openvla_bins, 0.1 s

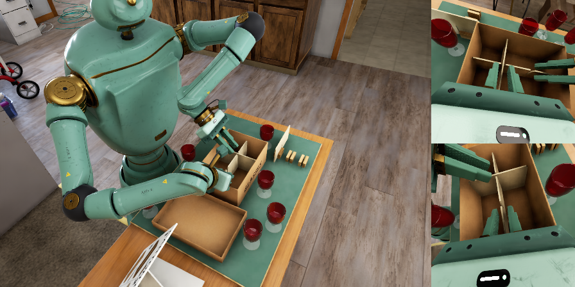R 26 95 873, 39 4 92, 86 33 -38, 20. L 54 13 924, 66 72 20, -50 62 -60, 20. Base. Camera 759, -4 -71 -70

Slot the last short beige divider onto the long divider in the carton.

128 118 118 128 128 128 47 130 113 118 128 130 131 47 128 128 128
